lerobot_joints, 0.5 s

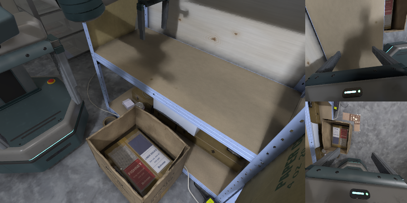R joints 103 8 -88 74 101 -97 66, 657 25 719, 0 0 -100, 0 -100 0, 128. L joints 91 -4 83 110 87 96 74, 441 572 626, 0 0 -100, 0 -100 0, 128. Torso joints 326. Camera 946 17 979, -46 50 -73, 74 68 0
{"right_j1.pos": 102.6, "right_j2.pos": 8.2, "right_j3.pos": -88.4, "right_j4.pos": 73.6, "right_j5.pos": 100.8, "right_j6.pos": -96.6, "right_j7.pos": 66.2, "right_grip.pos": 100, "left_j1.pos": 90.6, "left_j2.pos": -4.1, "left_j3.pos": 83.3, "left_j4.pos": 110.1, "left_j5.pos": 87.3, "left_j6.pos": 96.2, "left_j7.pos": 73.8, "left_grip.pos": 100, "t1.pos": 325.8}

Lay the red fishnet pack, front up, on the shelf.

{"right_j1.pos": 102.6, "right_j2.pos": 8.6, "right_j3.pos": -88.4, "right_j4.pos": 73.9, "right_j5.pos": 100.8, "right_j6.pos": -96.7, "right_j7.pos": 66.1, "right_grip.pos": 100, "left_j1.pos": 89.5, "left_j2.pos": -5.5, "left_j3.pos": 83.4, "left_j4.pos": 106.0, "left_j5.pos": 87.4, "left_j6.pos": 95.9, "left_j7.pos": 79.3, "left_grip.pos": 84, "t1.pos": 325.7}
